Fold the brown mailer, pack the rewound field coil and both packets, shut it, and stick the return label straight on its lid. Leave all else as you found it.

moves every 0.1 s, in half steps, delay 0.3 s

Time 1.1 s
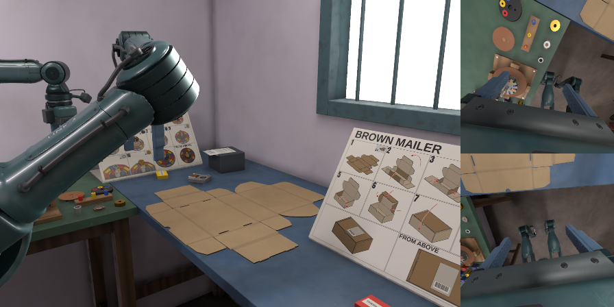C515 R457551444500600501569501427110e481510373 L387567509499600500569501427110e313512494

hold
R500496500 L500496500
R500488500e500488500 L500488500e500488500
R500476500e500474500 L500476500e500474500
R500464500e500462500 L500464500e500462500
R500456500e500458500 L500456500e500458500
R500446500e498454500 L500446500e500454498
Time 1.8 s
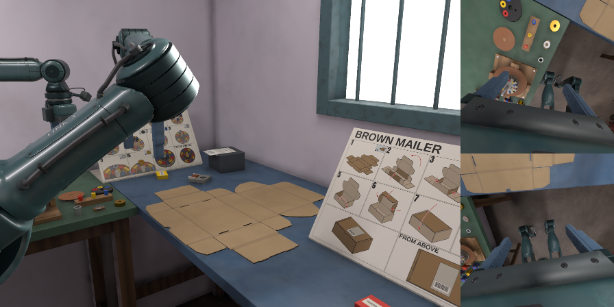C515 R457548444500600501569501427110e481508373 L387564509500600500569501427110e313509493

R500448500e498454500 L500448500e500454498
R500456500e500456500 L500454500e500456500
R500460500e500458500 L500458500e500458500
R500458500e500460500 L500458500e500458500
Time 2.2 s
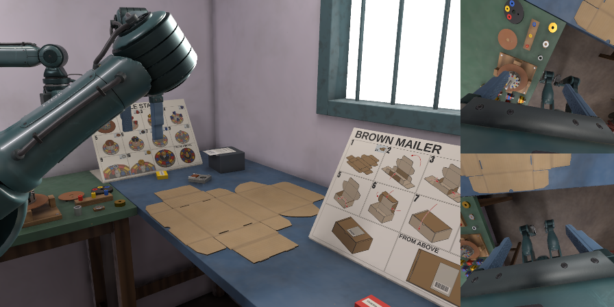C515 R457537444500600501569501428110e480498374 L387553509500600500568501427110e313499493

R500460500e500460500 L500462500e500460500
R500460500e500460500 L500460500e500460500
R500462500e500460500 L500462500e500460500
R500460500e500460500 L500460500e500460500
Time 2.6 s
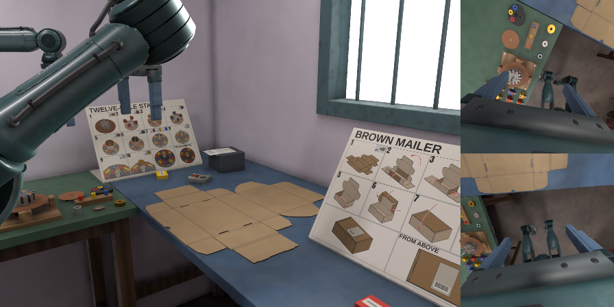C515 R457528444500600501569501427110e480489374 L387544509500600500568501427110e313490493

R500460500e500460500 L500462500e500460500
R500462500e500460500 L500462500e500460500
R500462500e500460500 L500460500e500460500
R500460500e500460500 L500458500e500460500
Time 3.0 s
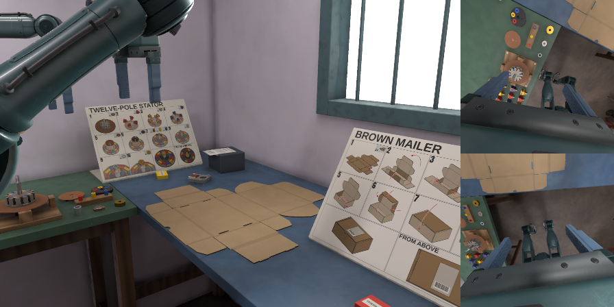C515 R457520444500600501569501427110e480481374 L387536509500600500569501427110e313482493

R500460500e502460500 L500462500e500460500
R500464500e502460500 L500464500e500460502
R500470500e504462500 L500470500e500462504
R500480500e502474500 L500480500e500474502
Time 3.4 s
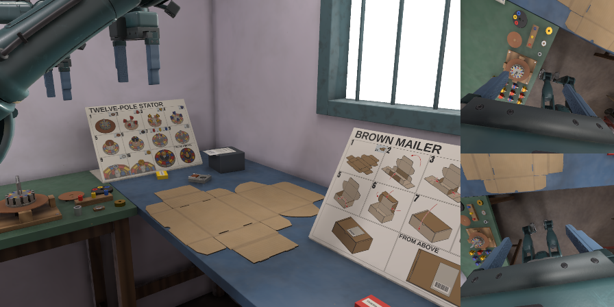C515 R457511444500600501569501427110e480472374 L387527509500600500568501427110e313473493

hold
hold
hold
R500498500
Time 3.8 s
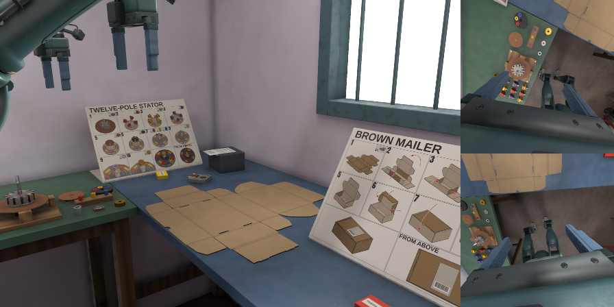C515 R457507444500600501569501427110e481466374 L387523509499600500569501427110e313468494

hold
B501500499
B508502493
B521505483
B536507472
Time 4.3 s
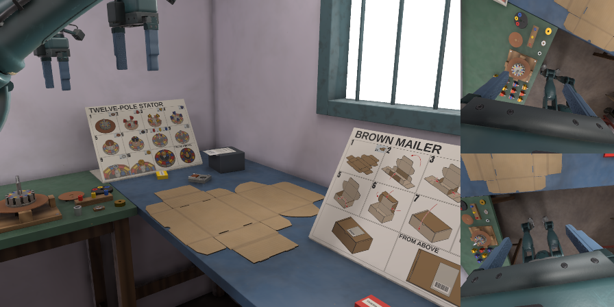C515 R457507444500600501569501427110e481466373 L387523509500600500568501427110e313468494

B548509464
B556511457
B560511453
B560511452
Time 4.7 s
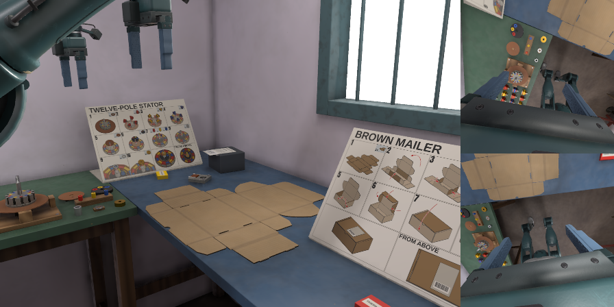C515 R469507448500600501563501423110e488466376 L404522519500600501563501422110e329468509

B556510455
B549509461
B539508469
B526506479
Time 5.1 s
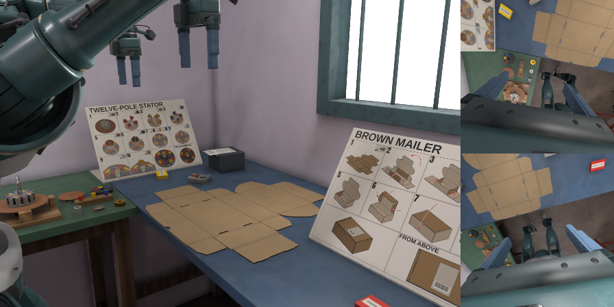C515 R493507455500600501552501414110e501466381 L438523534499600500551501414110e363468534

B512503490
hold
hold
hold
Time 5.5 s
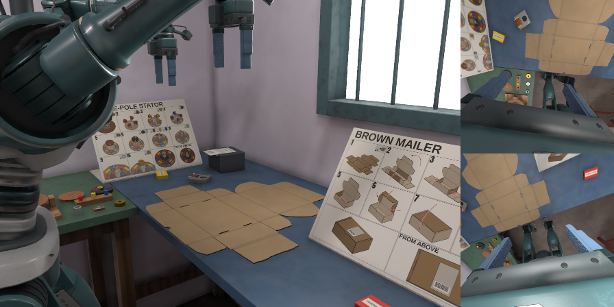C515 R505507457500600501546501411110e508466383 L456523539499600500545501411110e381468545

hold
hold
hold
hold
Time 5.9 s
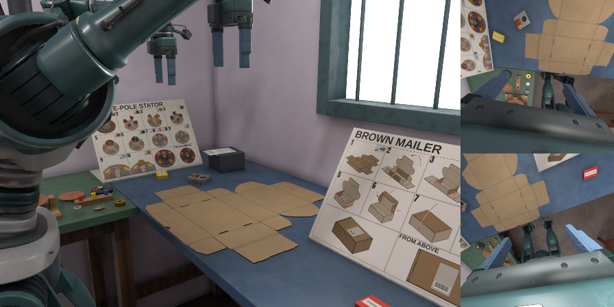C515 R504507457500600501546501411110e508466382 L455523539500600501546501411110e380468544

hold
L498500504500498500500
L495500512500496498500
L490500525500492496500
L486502535498488494500e474512502
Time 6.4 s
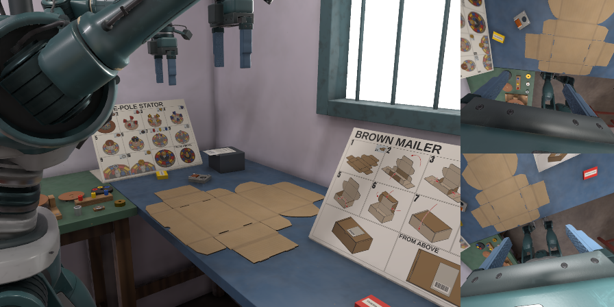C515 R505507457500600501546501411110e508466382 L455523539500600501546501411110e380468544

L481506543498484494500e468512500
L477508552497480492500e464520502
L472512558497478490500e458530505
L468520562495476490500e456538507
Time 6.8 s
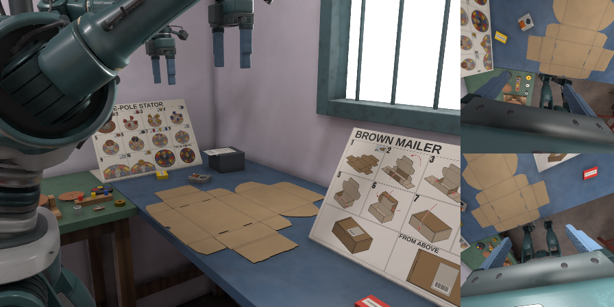C515 R505507457500600501546501411110e508467382 L452523546503600499553498415110e375470545

L464528565493474490500e456544507
L464538563491474491500e460552509
L464548559489476491500e460560509
L467560552487478491500e466566508
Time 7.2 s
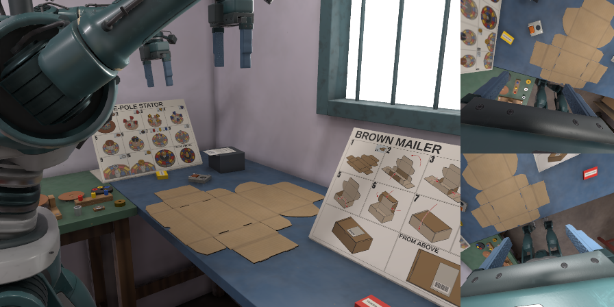C515 R504507457500600501546501411110e508466382 L445527559511599497567490427110e366479546

L475570546487480491500e477570510
L486580535485482493500e487576511
L497588522486486495500e497580512
L511596511486490497500e509580513
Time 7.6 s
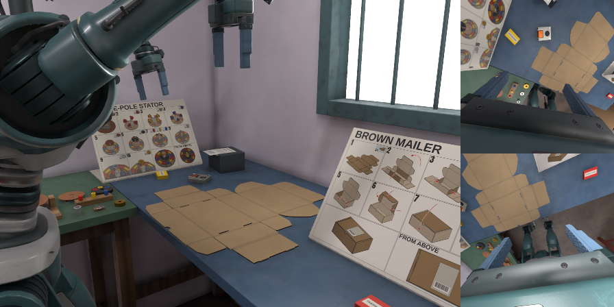C515 R504507457500600501546501411110e508467382 L439539571520598490577478440110e358493548

Re500500502 L526596500486494499500e523578512
L537596487486498501500
L555590476490504501500e547572513
L560588468492508503500e557562512
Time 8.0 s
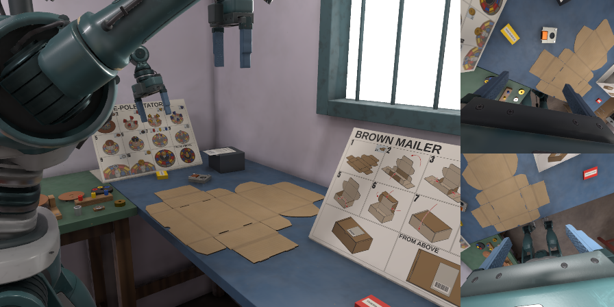C515 R504507457500600501546501411110e508467382 L440559574524595481581470450110e360510551

L568574463496512502500e565548512
L571564459498516504500e569538509
L573554457502518504500e573530507
L573544459506518506500e577520505
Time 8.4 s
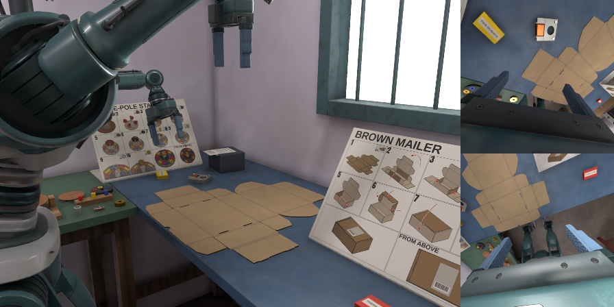C515 R504507457500600501546501411110e508466382 L453577568521594473579467448110e372524554

L570536463510520505500e574510503
L566526467512520505500e572502501
L560518472514518505500e568496499
L553510476514516503500e560492498
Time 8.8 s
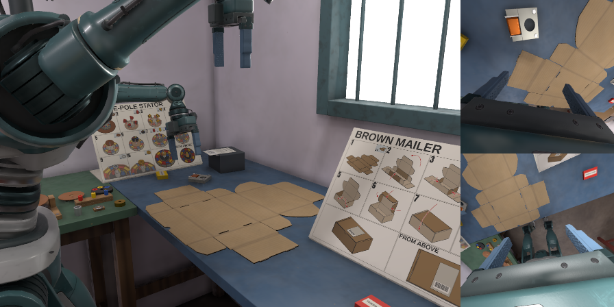C515 R504507457500600501546501411110e508466382 L469588559514596474572473436110e389528555

L547506483514516503500e554486496
L541502487514514503500e550482497
L534500492514512503500e540486495
L526498494512510501500e532488496
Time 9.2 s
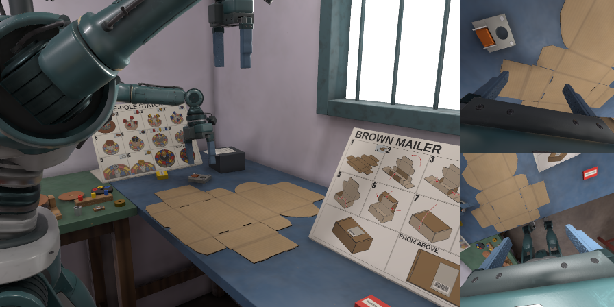C515 R504507457500600501546501411110e508466382 L480591554508598483563482425110e402527554

L520496497510508501500e524490496
L514498497e514494497
L506500500502502500500e508496499
hold
